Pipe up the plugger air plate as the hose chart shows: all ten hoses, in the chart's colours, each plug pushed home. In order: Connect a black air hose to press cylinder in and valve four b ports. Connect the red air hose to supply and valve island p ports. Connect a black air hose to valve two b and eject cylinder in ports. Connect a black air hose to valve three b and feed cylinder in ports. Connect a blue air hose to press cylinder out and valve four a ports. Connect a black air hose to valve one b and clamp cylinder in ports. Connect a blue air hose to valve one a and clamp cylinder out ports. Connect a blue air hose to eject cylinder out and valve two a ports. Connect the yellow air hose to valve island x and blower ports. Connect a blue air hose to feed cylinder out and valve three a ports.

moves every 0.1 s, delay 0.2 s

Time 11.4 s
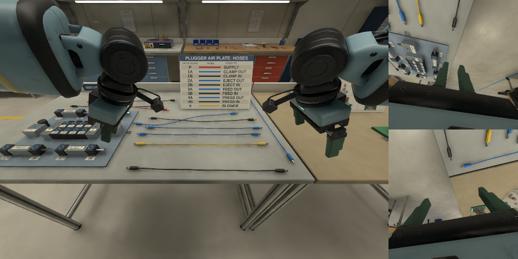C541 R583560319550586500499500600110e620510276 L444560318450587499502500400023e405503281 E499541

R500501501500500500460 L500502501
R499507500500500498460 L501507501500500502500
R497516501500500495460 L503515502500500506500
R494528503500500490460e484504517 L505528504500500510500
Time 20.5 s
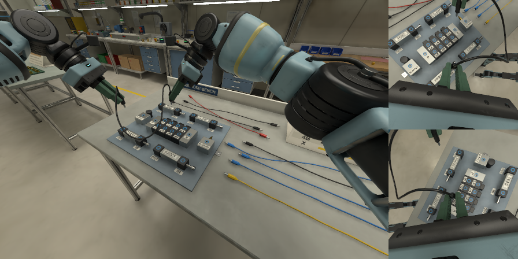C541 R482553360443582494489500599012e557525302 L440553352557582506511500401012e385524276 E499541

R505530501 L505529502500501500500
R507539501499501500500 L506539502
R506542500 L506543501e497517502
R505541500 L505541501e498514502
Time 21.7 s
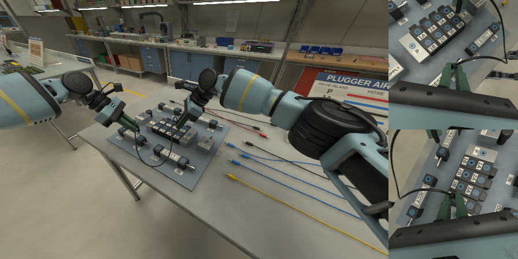C541 R485585360443582495491500600012e567541305 L444585352557582505510500400012e383537278 E499541

R501503500 L499503500
R501506500 L499507500
R502509500 L498512500
R502511499 L498514500
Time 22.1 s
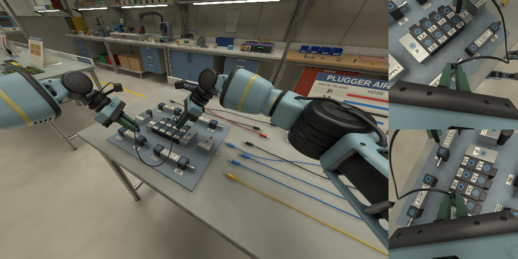C541 R485585360443582495491500600012e567541305 L444585352557582505510500400012e383537278 E499541

R502512500 L498513500
R501511500 L499511500
R500508500 L500509500
R500506500 L500506500
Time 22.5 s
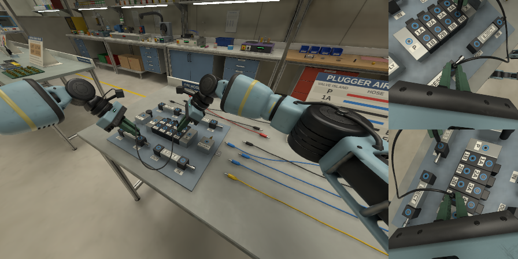C541 R486590360443582494491500600012e568544305 L443590352557582505510500400012e383540277 E499541

L500505501
hold
hold
R499507500 L500507501
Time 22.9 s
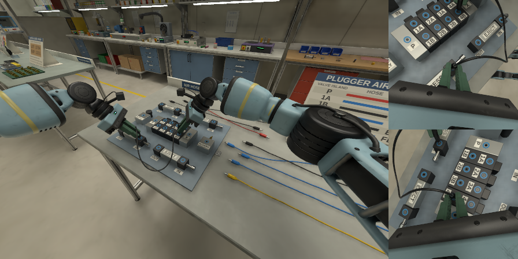C541 R486591360443582495491500600012e568545305 L443592352558582506510500400012e383541278 E499541

R499510500 L500510501
R499513500 L500512501
R499514500 L500514501
R499516500 L500516501
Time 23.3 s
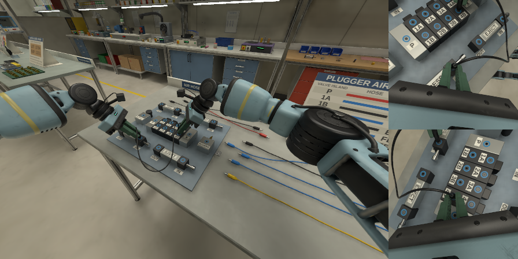C541 R486592360442582495491500600012e568546305 L443593352558582506509500400012e383541278 E499541

R499517500 L500518501
R499517500 Le502501502
hold
hold
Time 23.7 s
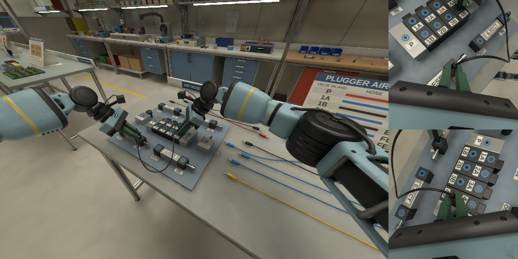C541 R486594360441581495491499600012e568548306 L442595353559581506510501400012e382543278 E499541

hold
R499510500 L500510501
R499506500 L500506501
R500502500 L500502501
R500499500 L500499500
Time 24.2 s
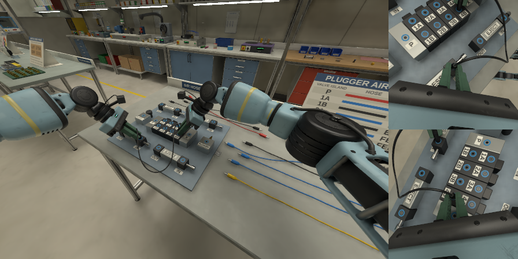C541 R486594360442581495491499600012e568548305 L443595353558581506510500400012e383542278 E499541

R500498500 L500498500
hold
hold
R500498500500500500511 L500498500500500500511
